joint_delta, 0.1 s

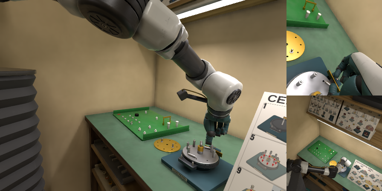R joints -21 75 66 110 -33 -40, 311 -686 74, -1 0 -100, 100 -5 -1, 5, tips 18 32 106, 18 62 108, 7 43 74, -10 41 66, -22 39 60. Torso joints 426. Base. Camera -238 -650 323, 92 34 -19, 36 -93 4

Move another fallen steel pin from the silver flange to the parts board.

R526479488470485500501t500500500i500500500m500500500r499500500l500500499
